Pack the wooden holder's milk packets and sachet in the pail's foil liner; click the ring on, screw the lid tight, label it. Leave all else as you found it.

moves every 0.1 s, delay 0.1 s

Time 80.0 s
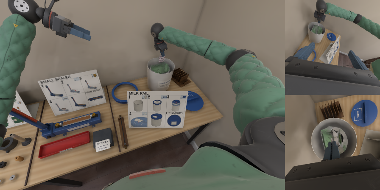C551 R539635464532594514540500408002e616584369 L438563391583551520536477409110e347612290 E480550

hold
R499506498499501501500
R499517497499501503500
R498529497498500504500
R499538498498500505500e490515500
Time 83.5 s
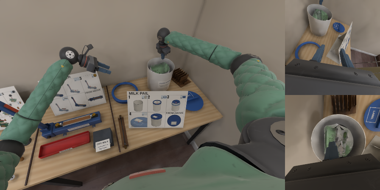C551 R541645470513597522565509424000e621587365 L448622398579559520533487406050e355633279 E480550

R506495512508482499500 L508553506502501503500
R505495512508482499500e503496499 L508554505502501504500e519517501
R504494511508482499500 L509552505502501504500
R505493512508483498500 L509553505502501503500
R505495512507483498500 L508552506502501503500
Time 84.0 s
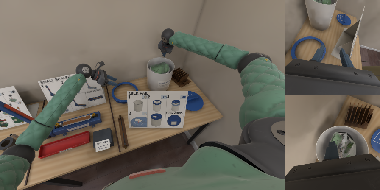C551 R544642477504592539586516452000e627584362 L453652402575563520531492405050e363642276 E480550

R504495512507482499500 L509554506502501503500
R504495511508482499500 L509553506502501503500
R504495511508483499500 L508552505502501503500
R504494511508482499500 L508553505502501503500e526513507
R504494511508482499500 L508549505502501503500
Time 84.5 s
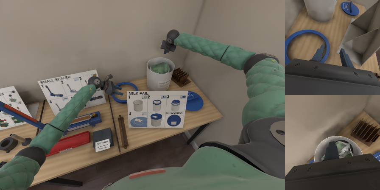C551 R546641484492586551597518486000e632583358 L457682406573566520529497404050e371649276 E480550

R504494511508482498500 L507543505502500503500
R503494510508483498500 L504529503501500502500
R503494510508482499500 L503520501
R503495510507482499500 L501508500501500501500
R503494510507483499500
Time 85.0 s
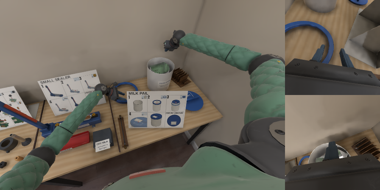C551 R548639491475578557597515522000e635582356 L461700409571568520528499404050e379654277 E480550

R504494509508483499500
R504494509508483499500
R504494510508482498500
R503494509508482498500
R503495508507484499500
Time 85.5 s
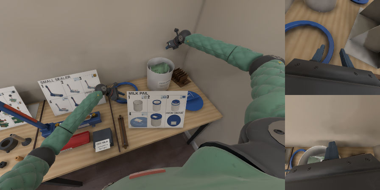C551 R551637497458571557584507554000e636583355 L460700409570568521528500404050e379654277 E480550

R503495507506486499500
R501496504505490499500
R500496501503493499500
R500496499502496500500
R499497498501499500500
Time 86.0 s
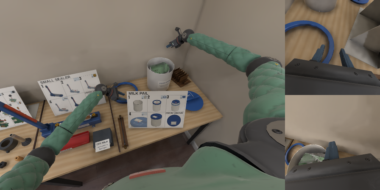C551 R552636501448567553572500570000e634585355 L460700408570568521528500404050e379654277 E480550

hold
hold
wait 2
L500498498
L499497498
L499497498
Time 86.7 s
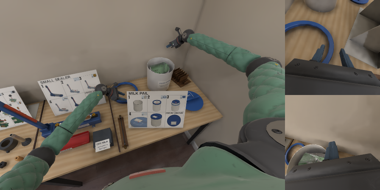C551 R552636501448567553572500570000e634586355 L460700408570568521528500404050e379654277 E480550

hold
hold
hold
L502505499500500500496
L504511500
L506517501
